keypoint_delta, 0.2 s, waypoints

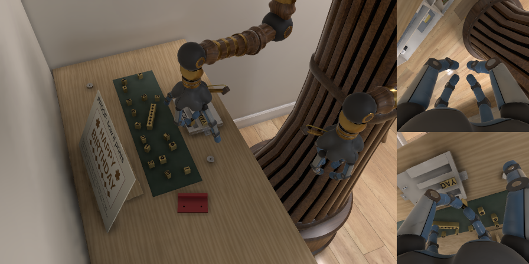R -19 953 818, -1 100 0, -68 -1 -73, 11, tips 0 -15 163, 120 0 175, 0 15 163, -123 0 173. L 421 970 635, 0 100 0, -42 0 91, 34, tips 0 27 179, 27 0 179, 0 -27 178, -27 0 179. Base. Camera 1844, 0 78 63, 100 0 0

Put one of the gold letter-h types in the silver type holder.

R520505551499501489506501515t500512491i495500502m500482486r507500504 L500500500498500504502500496t500500500i500500500m500499500r500500499 B500500500
